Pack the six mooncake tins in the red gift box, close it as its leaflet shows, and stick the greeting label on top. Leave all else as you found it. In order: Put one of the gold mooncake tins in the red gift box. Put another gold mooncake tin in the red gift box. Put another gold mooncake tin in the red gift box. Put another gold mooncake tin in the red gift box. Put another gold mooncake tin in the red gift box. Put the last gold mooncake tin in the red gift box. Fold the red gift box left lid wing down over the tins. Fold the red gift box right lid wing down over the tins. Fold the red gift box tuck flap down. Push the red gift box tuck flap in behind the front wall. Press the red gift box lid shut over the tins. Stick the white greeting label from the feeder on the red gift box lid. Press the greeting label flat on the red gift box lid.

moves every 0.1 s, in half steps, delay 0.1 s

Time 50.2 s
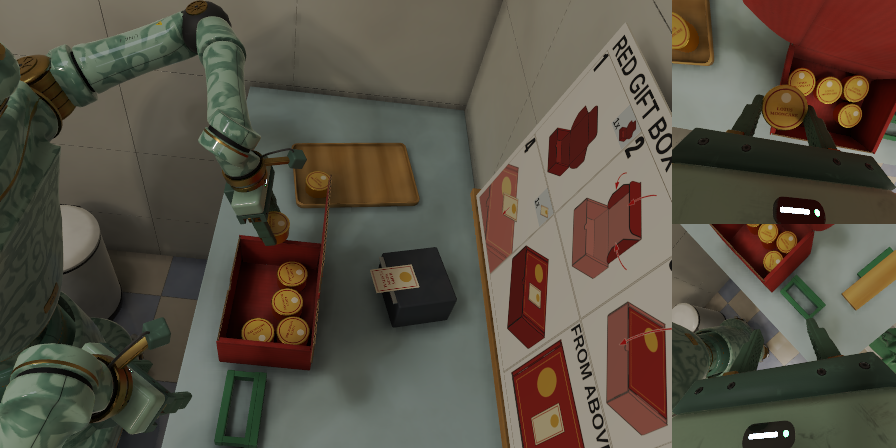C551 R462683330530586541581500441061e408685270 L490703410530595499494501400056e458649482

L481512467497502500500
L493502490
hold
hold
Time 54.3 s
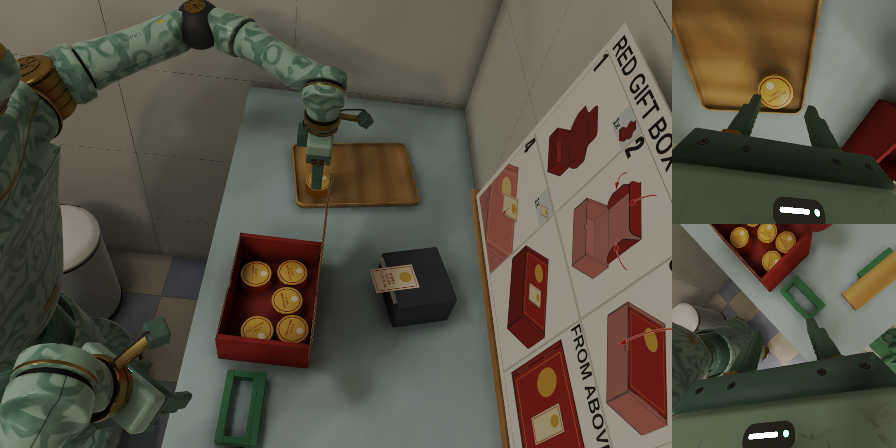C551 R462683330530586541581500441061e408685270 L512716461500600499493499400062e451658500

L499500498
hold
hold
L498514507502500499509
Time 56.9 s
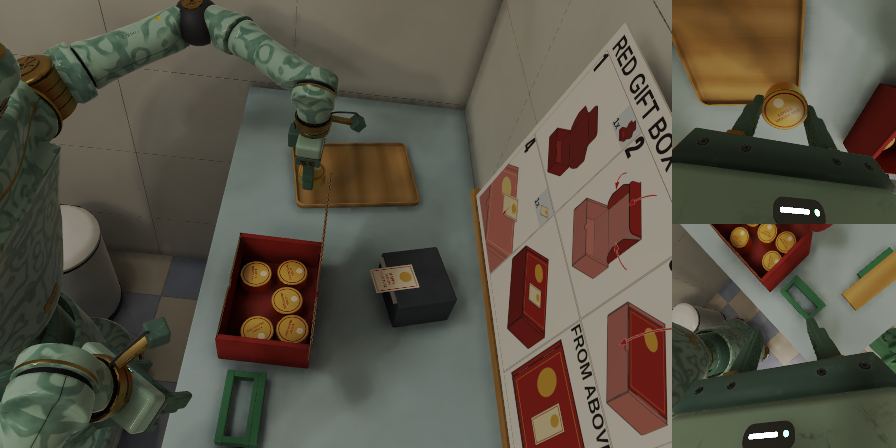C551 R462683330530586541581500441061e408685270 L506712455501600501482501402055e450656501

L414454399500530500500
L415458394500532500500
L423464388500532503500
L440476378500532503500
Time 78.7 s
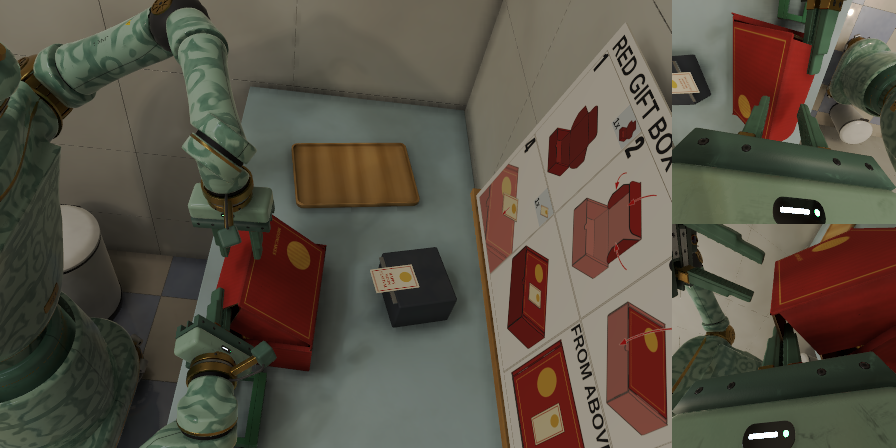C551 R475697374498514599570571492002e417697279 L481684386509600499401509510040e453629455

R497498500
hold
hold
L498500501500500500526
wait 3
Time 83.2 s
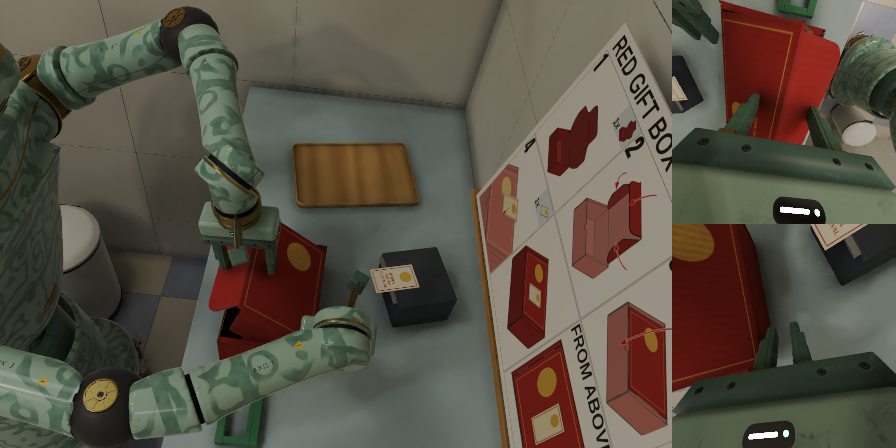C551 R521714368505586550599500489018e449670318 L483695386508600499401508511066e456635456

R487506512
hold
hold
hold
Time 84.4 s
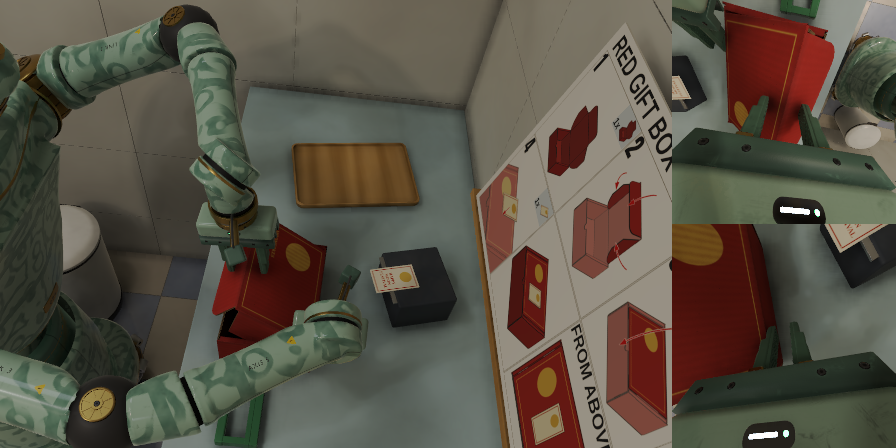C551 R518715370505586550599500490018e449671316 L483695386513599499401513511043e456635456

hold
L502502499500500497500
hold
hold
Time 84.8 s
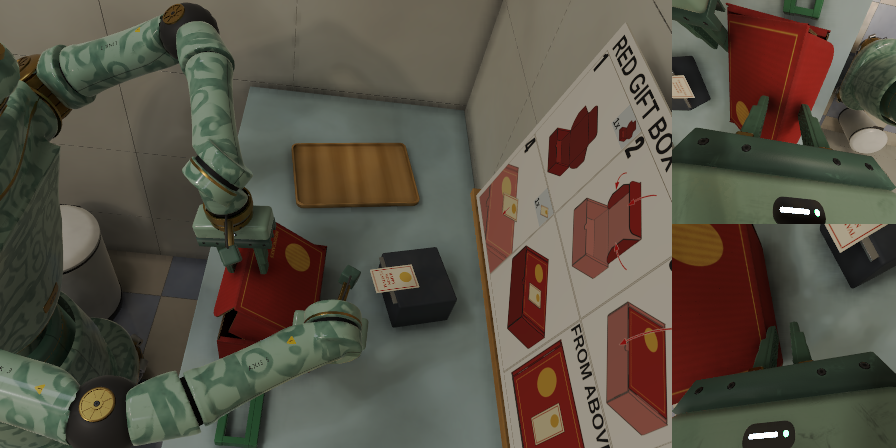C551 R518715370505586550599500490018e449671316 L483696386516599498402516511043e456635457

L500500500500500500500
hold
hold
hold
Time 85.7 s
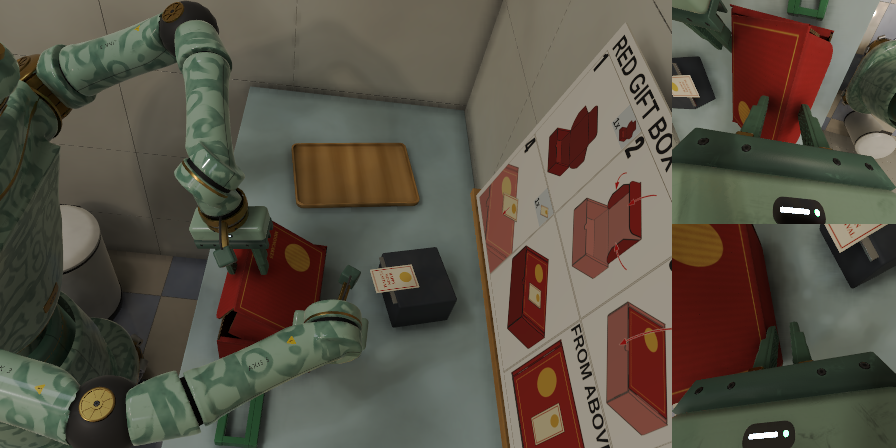C551 R518715370505586550599500490018e449671316 L483697386524597498404524511043e456634458

L509520496493500456500
L508518497493500456500
L502518499496500464500
L499520498497500472500
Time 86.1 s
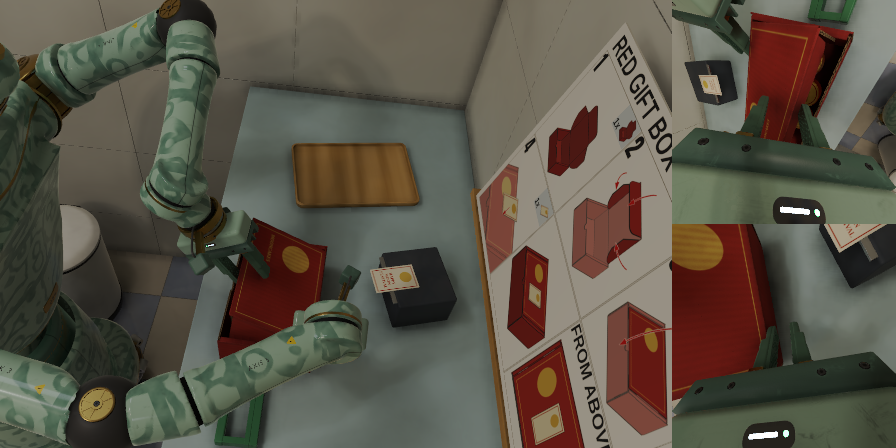C551 R518715370505586550599500489018e449671316 L485701386551586494415551509043e455632459

L494522499498500477500
L493524500498500477500
L493522500497500480500
L496518501498500484500
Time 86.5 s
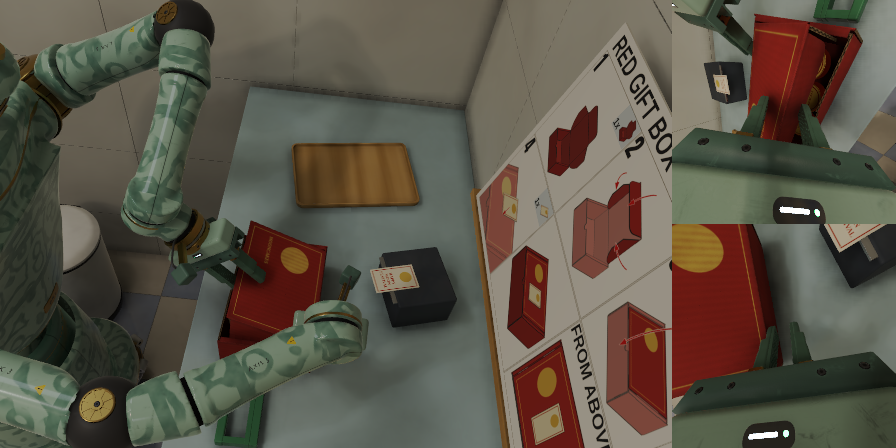C551 R518715370505586550599500489018e449671316 L484705386565576493425565508043e454632455

L497512500
hold
hold
hold
L496500501501502509513
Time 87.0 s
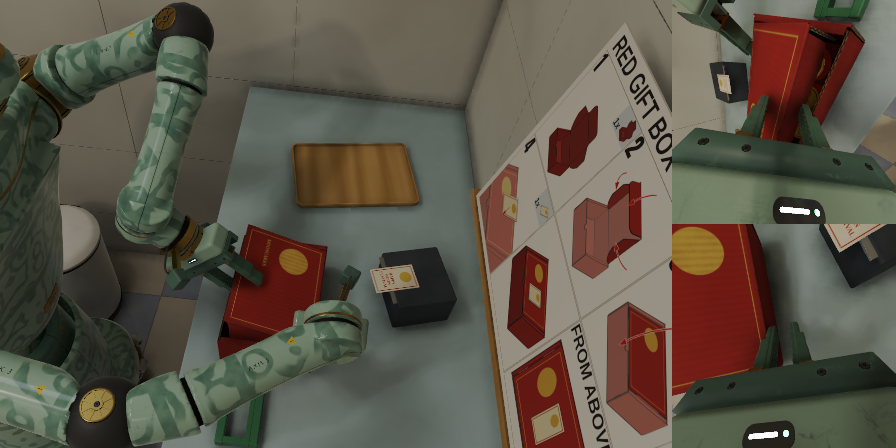C551 R518715370505586550599500490018e449671316 L483707386569572492428569508043e454632453

L488500501503502520500
L482500503504500532500
L475500503504500536500
L477502502503500535500
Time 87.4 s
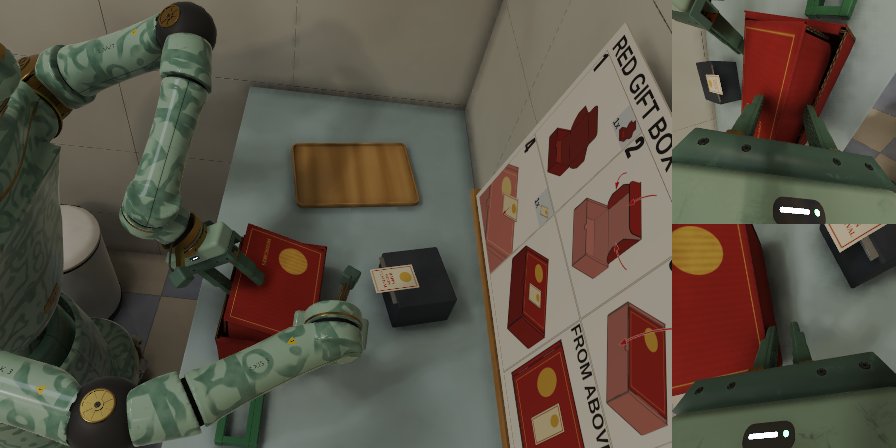C551 R518716370505586550599500490018e449671316 L481707386559581493420559509056e455633456

L481510501502500526500
L486520501501500514500
L488528501
L491530501501502502500
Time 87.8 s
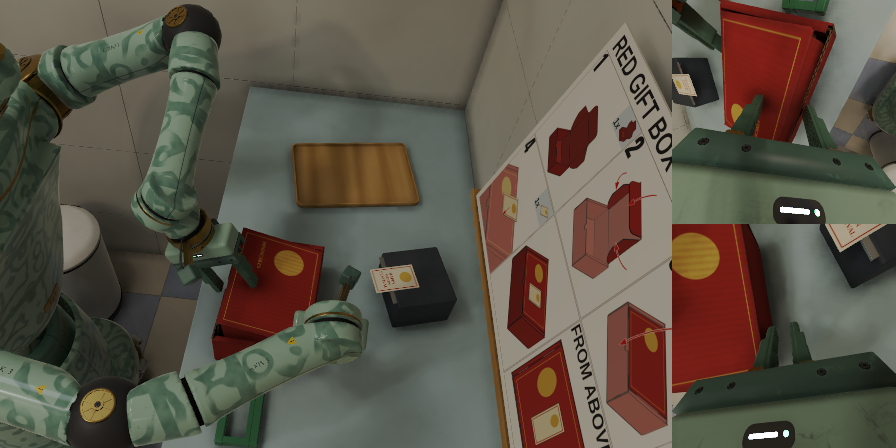C551 R518716370505586550599500490018e449671316 L478709387543590495410543510056e456636458

L493530500
L496526501
L497520500
L497516500
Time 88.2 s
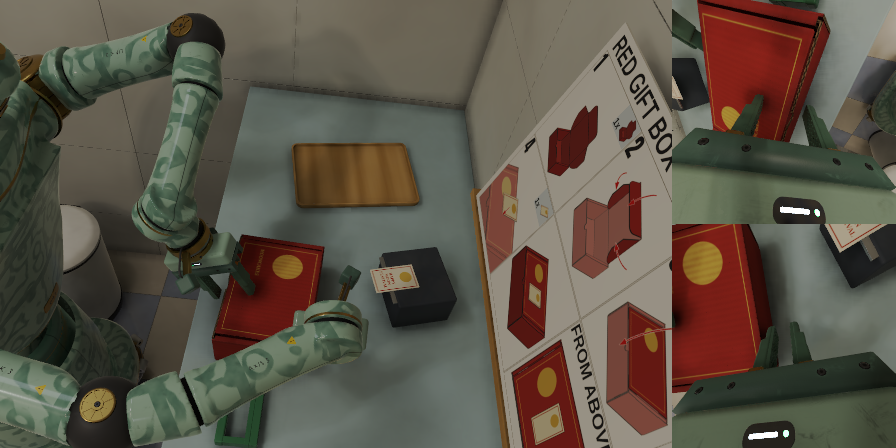C551 R518716370505586550599500490018e449671316 L477715387542590495410543511056e458639457

L498516501
L498516501
hold
hold
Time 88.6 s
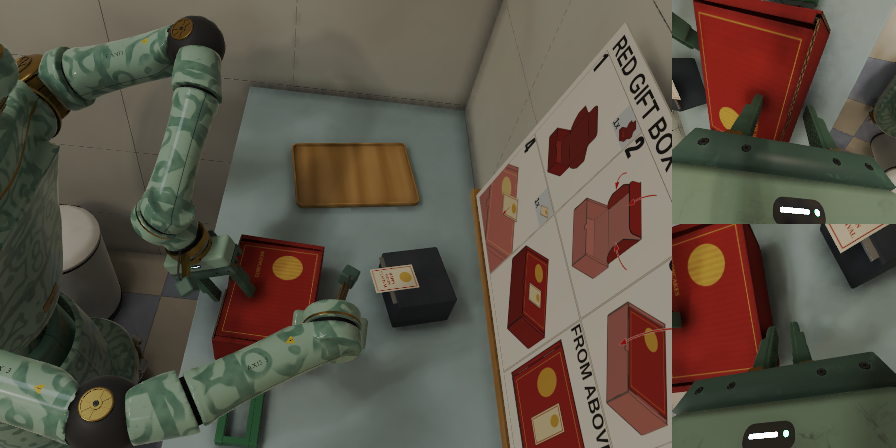C551 R518715370505586550599500490018e449671316 L477717387544590494411544511057e458640456

hold
R507478490500500500510 L491512504
R512456479501502502500 L483510507
R500450473509506506500 L473510510
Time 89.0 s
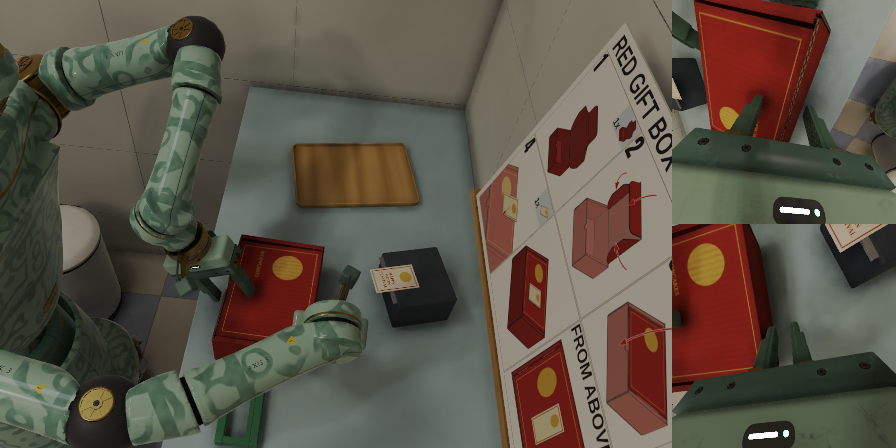C551 R519714369505586550599500490020e449671316 L476717387545589494411545511058e458639456

R484456472517514513500 L471510511
R470466470528522522500 L471510511
R458474474536528526500 L472510513
R452480475541532529500 L472508513
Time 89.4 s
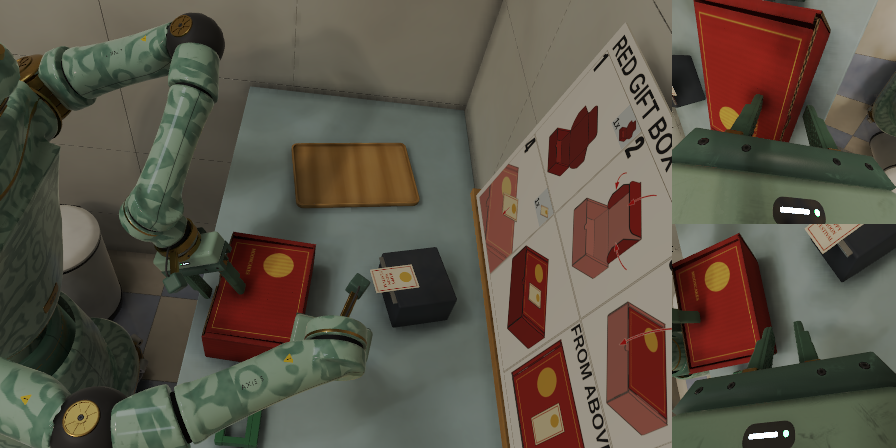C551 R516705363503580560598510481028e446669309 L472717388545589494411545511057e458638457

R449480478542532531500 L474504512
R455480483541532532500 L482482509
R460480490541532532500 L495456506499498506500
R468480496540532535500 L520436507489492513500
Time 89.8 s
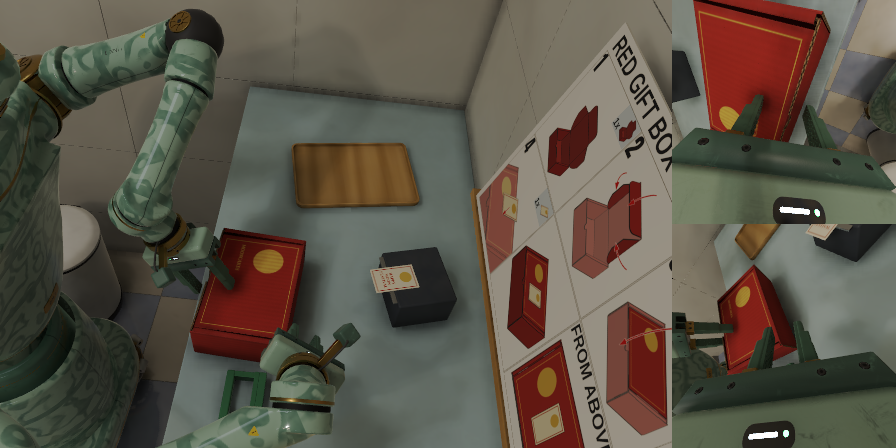C551 R507701359505561579586538466028e437678293 L467716390543590495411544511056e457637458

R476482501540532535500 L542434514482486523500
R487486509538532534500 L567444523469482532500
R496488515536532536500 L581454530460480537500
R508488524536532538500 L582460534457480536500
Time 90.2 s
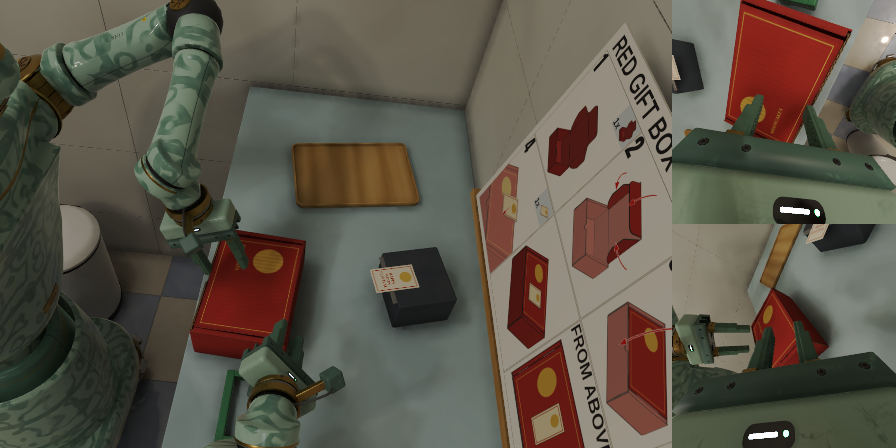C551 R502698359513538591564567463028e428688284 L475703393530594486405531498056e456637472

R517488530536532538500 L572462534461482531500
R528490534533534538500 L556470526471486524500
R537494537530534540500 L537482517479492515500
R551496542526534543500 L518492507489496508500
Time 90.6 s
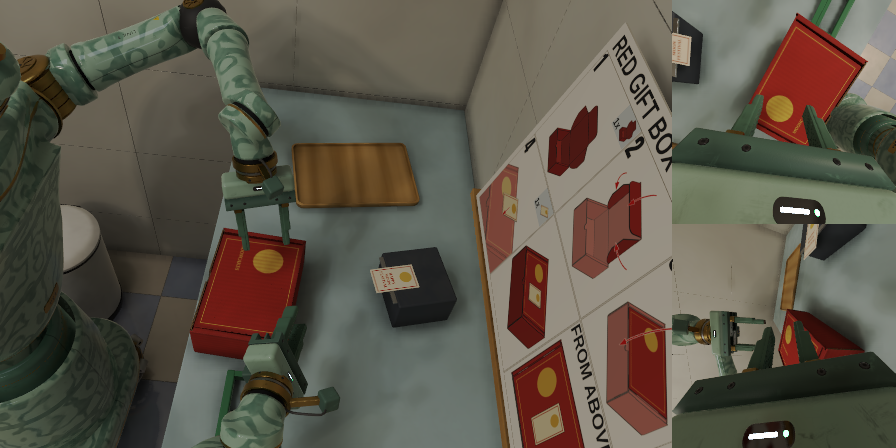C551 R506696364528521594534589470028e425695284 L490695399512592463402505481056e456648486

R559498546524534542500
R570498548520536545500
R575502544513536545500
R575502542508534541500 L498498501
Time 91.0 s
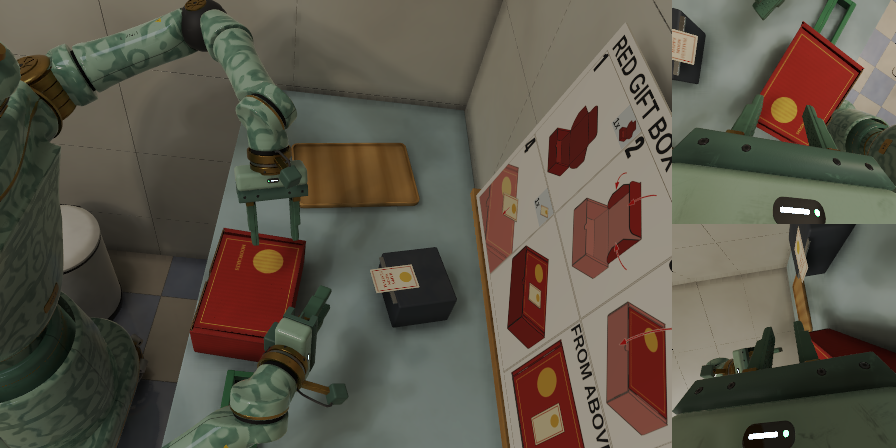C551 R518695374545516588498599484028e431695291 L493694400509591459402500479056e456650488

R569504534504530539500
R553502521501524529500
R535500511499518518500
R518500504499510508500
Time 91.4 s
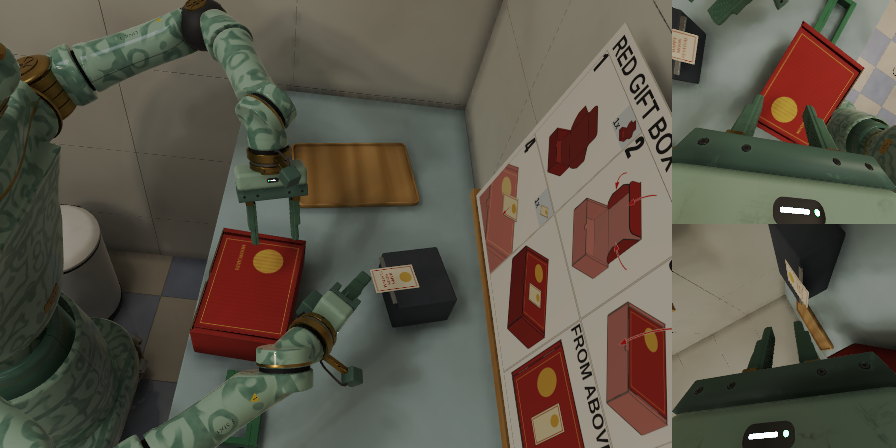C551 R532696381557525579469595493028e440685299 L493694400509591459402500479056e456650488

hold
hold
hold
R509524499499500498500
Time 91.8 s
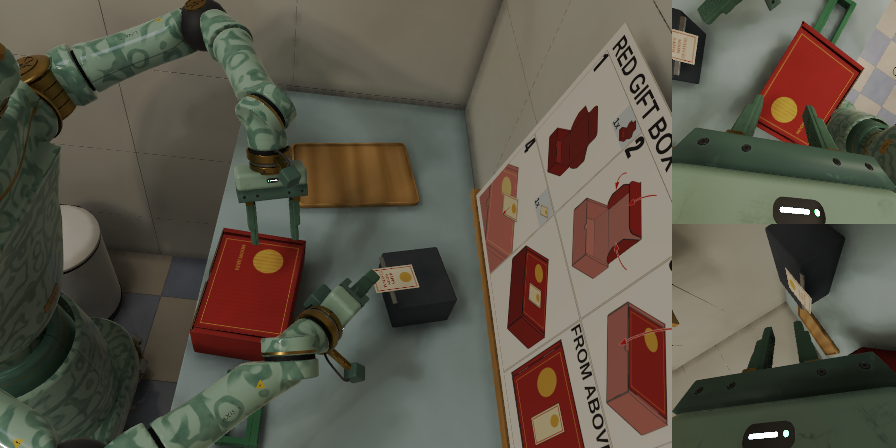C551 R535696381559527576465593494028e441682301 L493694400509591459402500479056e456650488

R518550497499500496500
R523566501502500493500
R522562503502502493500
R518544514501502494500
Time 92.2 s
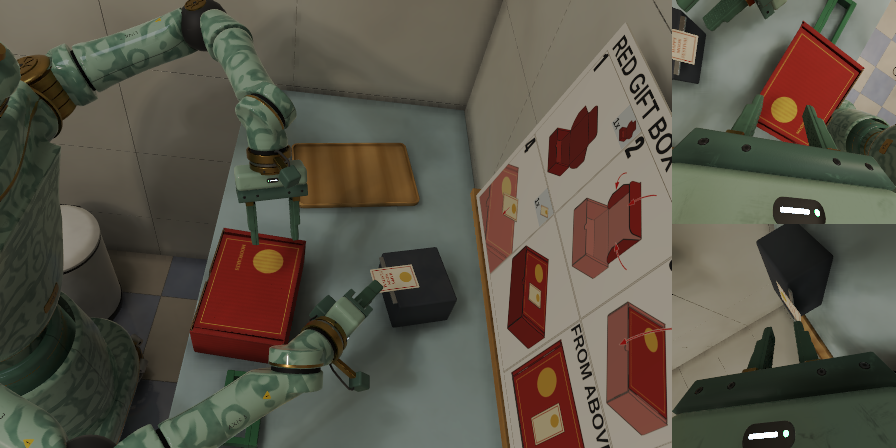C551 R538705381559526576467594494028e442690305 L493694400509591459402500479056e456650488

R513522525
R509506533
R508500534
R506498532
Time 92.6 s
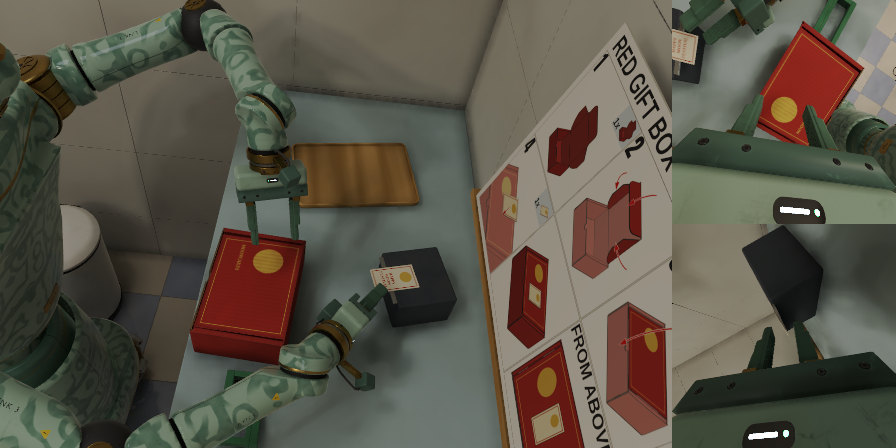C551 R541711386560524576470595494028e443695312 L493694400509591459402500479056e456650488

R507498530
R503498520
hold
hold
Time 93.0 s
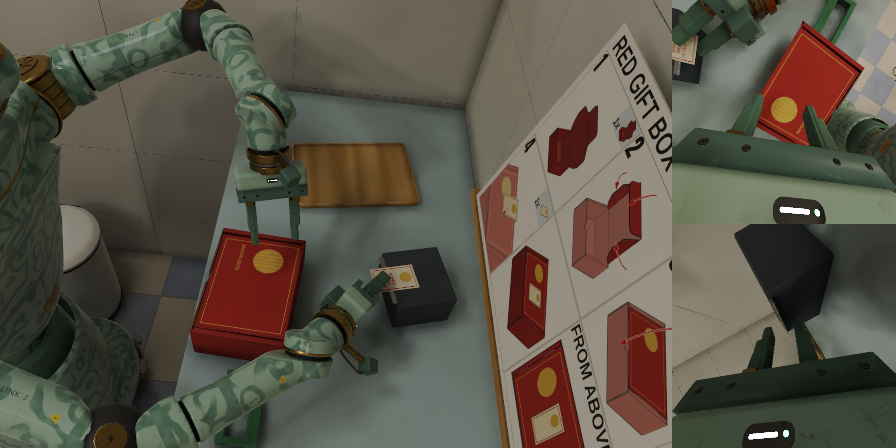C551 R542711392561524576470595494028e445695317 L493694400509591459402500479056e456650488

hold
R498498501500500500472
hold
hold
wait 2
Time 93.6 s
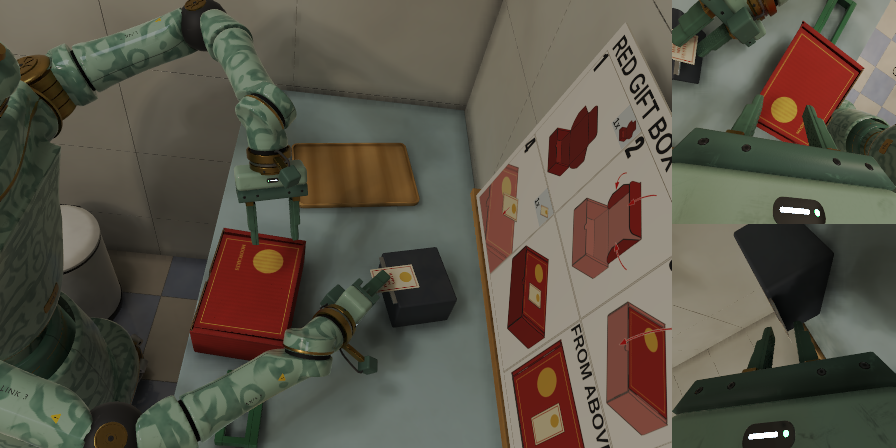C551 R542711392561524576470595494028e445694317 L493694400509591459402500479056e456650488

hold
hold
hold
hold
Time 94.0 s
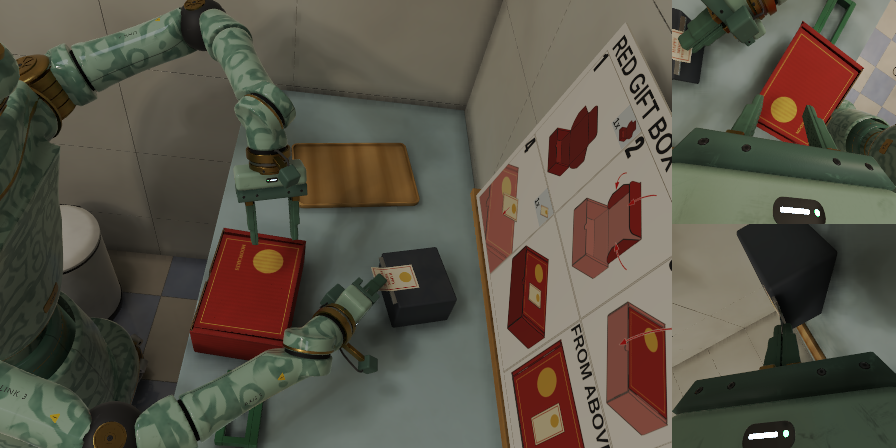C551 R542711392561524576470595494000e445694317 L493694400509591459402500479056e456650488

hold
R500502500
R500490500
R500474500
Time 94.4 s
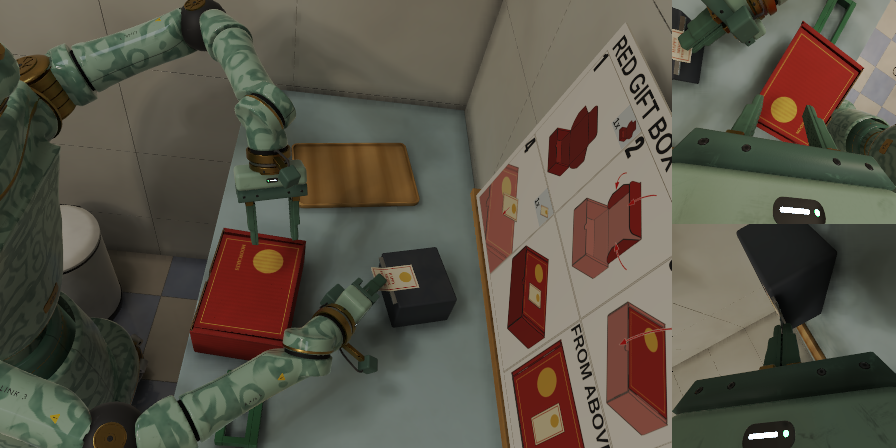C551 R542711392561524576470595494000e445694317 L493694400509591459402500479056e456650488

R500460500
R497454500
R494454502503500500500
R491454501504500499500
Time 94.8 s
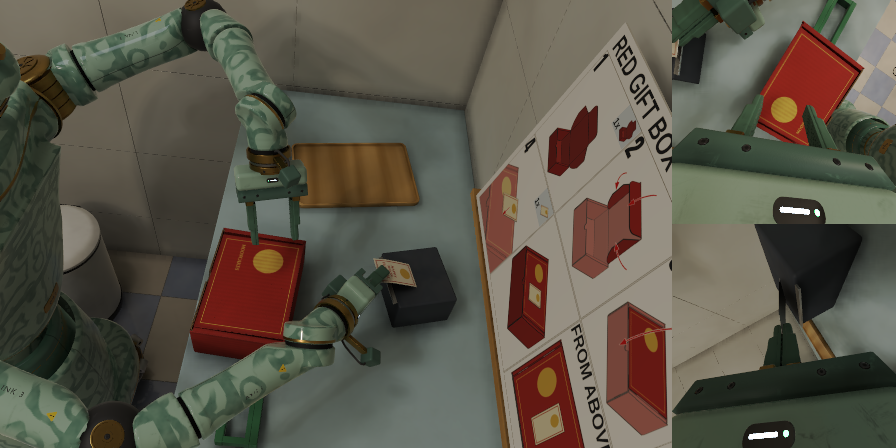C551 R542702392561524576470595495000e446689315 L493694400509591459402500479056e456650488

R475464503510504497500
R455472506518506494500
R433478497522506496500
R417480489522506499500
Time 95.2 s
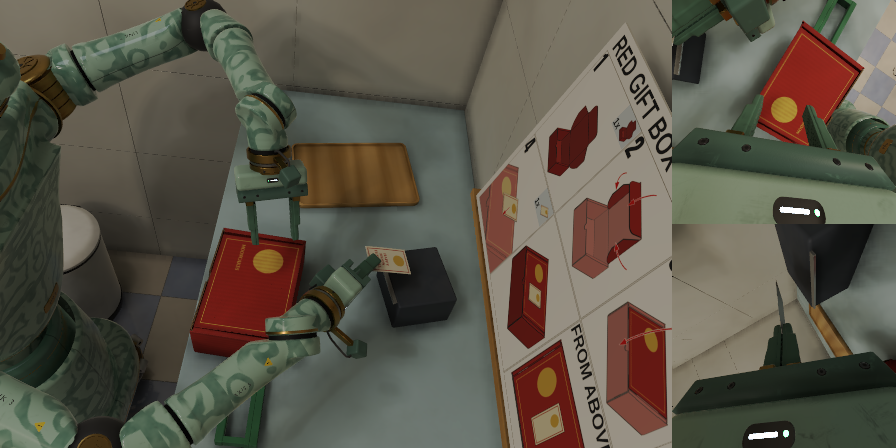C551 R536696392564515576472596505000e444686309 L493694400509591459402500479056e456650488

R409486480517504503500e473412433
R406494477508504507500e473410446
R407500479500508510500
R410506482494510509500
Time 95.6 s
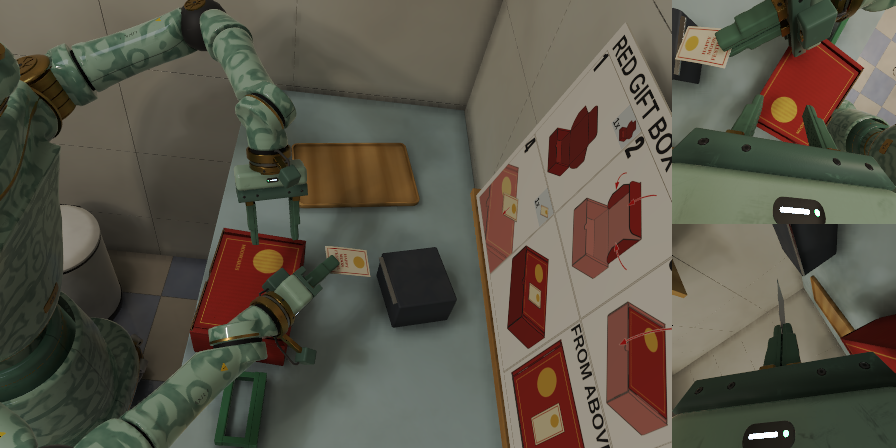C551 R518693388567509574470594515000e439670295 L493694400509591459402500479056e456650488

R411508483490510510500
R411510486488512511500e476426491
R410512489485514511500e482428506
R411514491484516509500e486450505
